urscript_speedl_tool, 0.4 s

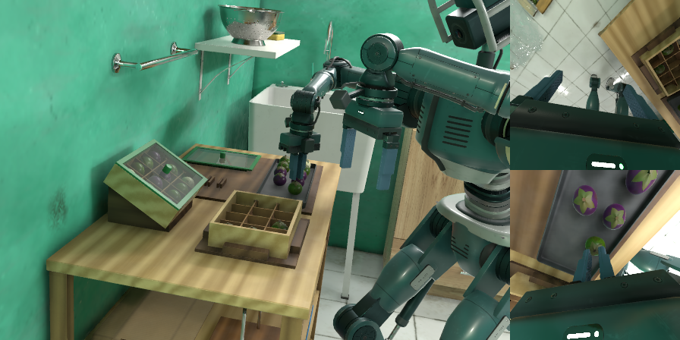R 163 486 1550, 1 100 1, 84 -1 55, 14. L 220 288 971, 0 100 0, -39 0 92, 110. Base. Camera 1318, 3 30 95, 100 -9 0

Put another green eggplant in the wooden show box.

speedl(in_tool([0.001, 0.002, 0.026, 0.00, 0.00, 0.00]), a=5) # right
rq_move(221) # right
speedl(in_tool([0.000, 0.000, 0.000, 0.00, 0.00, 0.00]), a=5) # left
rq_move(0) # left
set_base([0.000, 0.000, 0.000])
